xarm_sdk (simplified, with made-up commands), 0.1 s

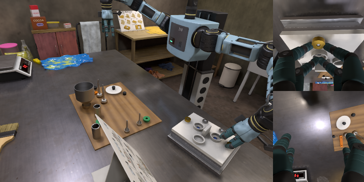R 525 -170 334, 0 0 -100, 0 100 0, 112, tips 19 -66 131, 19 66 131, -19 66 131, -19 -66 131. L 226 615 88, 14 -40 -90, 94 34 0, 19, tips 18 17 129, 19 -18 131, -19 -4 130, -19 5 130. Base. Camera 727 912 578, -30 -79 -53, -94 34 4
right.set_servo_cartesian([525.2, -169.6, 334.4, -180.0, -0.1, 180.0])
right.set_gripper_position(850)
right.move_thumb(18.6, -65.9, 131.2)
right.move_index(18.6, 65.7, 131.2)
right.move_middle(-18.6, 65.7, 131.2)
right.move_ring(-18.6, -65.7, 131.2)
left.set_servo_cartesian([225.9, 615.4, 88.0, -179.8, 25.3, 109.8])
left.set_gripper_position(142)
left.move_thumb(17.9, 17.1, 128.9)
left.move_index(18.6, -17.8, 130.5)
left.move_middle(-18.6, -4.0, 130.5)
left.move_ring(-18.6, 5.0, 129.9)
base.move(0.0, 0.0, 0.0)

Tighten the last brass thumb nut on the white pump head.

right.set_servo_cartesian([525.3, -169.2, 334.4, -179.9, -0.1, 180.0])
left.set_servo_cartesian([224.1, 617.2, 88.0, -180.0, 25.1, 108.7])
left.set_gripper_position(32)
left.move_thumb(18.3, -9.9, 115.0)
left.move_index(18.6, 25.8, 98.7)
left.move_middle(-18.6, 36.3, 92.8)
left.move_ring(-18.6, -33.0, 94.6)
base.move(-0.1, 0.1, 0.0)
